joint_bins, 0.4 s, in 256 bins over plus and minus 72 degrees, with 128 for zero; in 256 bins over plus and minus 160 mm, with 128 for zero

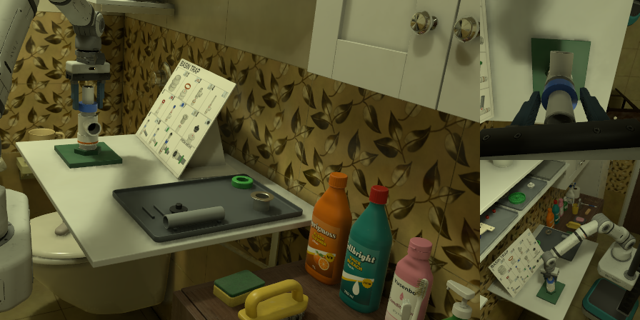R joints -64 39 77 0 65 136, 339 563 156, -1 0 -100, -95 -31 1, 61. Torso joints 549. Base. Camera 159 -966 525, 38 87 -31, 93 -37 9

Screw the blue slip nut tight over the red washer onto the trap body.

128 128 128 128 128 44 141 128 128 128 128
